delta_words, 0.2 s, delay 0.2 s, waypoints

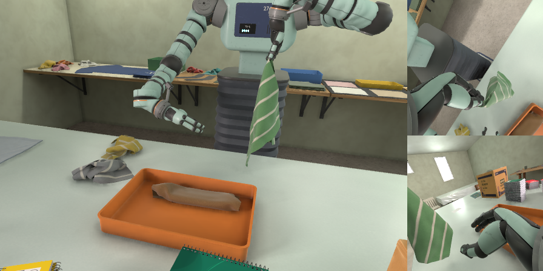R -6 289 821, 85 46 24, 27 -1 -96, 40, tips 13 13 105, 18 66 106, 3 66 106. L 215 73 870, -33 82 -47, -25 -56 -79, 0, tips 12 -37 105, 18 -39 105, 4 -39 105. Base. Camera 470, 1 37 93, 100 -3 0

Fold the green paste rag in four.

R right 6 up 2 near 8 ccw 1 open 1t500499500i500500500 L away 2 tipnear 5 cw 9 tipright 5t506467480i496522487m500510494 B500500501
